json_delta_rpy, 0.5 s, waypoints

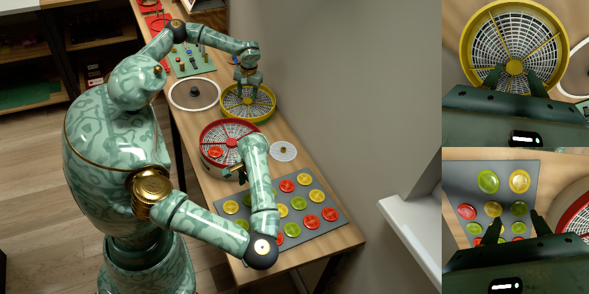R 395 -191 110, 0 2 -100, -30 95 2, 61. L 576 277 83, 0 -1 -100, -68 73 -1, 54. Base. Camera 77 -827 1107, 22 63 -75, 94 -33 0

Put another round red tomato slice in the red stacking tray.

{"right": {"position": {"x": 36.6, "y": -153.7, "z": -59.3}, "rotation": {"roll": -0.4, "pitch": -0.4, "yaw": 0.1}}, "left": {"position": {"x": 0.1, "y": 0.0, "z": -0.2}}, "base": {"forward": 0.2, "left": 0.0, "turn_left": 0.0}}
